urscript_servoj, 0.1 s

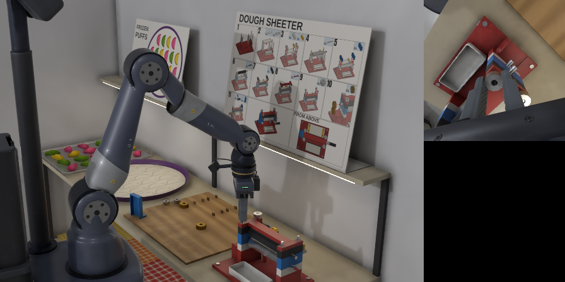R joints 4 29 94 0 57 -162, 475 -29 970, 0 1 -100, 38 93 1, 22. Torso joints 514. Base. Camera -227 -1352 1669, 40 87 -31, 91 -42 0
servoj([0.0743, 0.5056, 1.6430, 0.0077, 0.9930, -2.8356])
rq_move(203)
set_torso([0.514])
set_base([0.000, 0.000, 0.0000])

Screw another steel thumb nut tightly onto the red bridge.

servoj([0.0760, 0.5079, 1.6526, 0.0137, 0.9710, -2.8405])
rq_move(221)
set_base([0.000, 0.000, 0.0001])
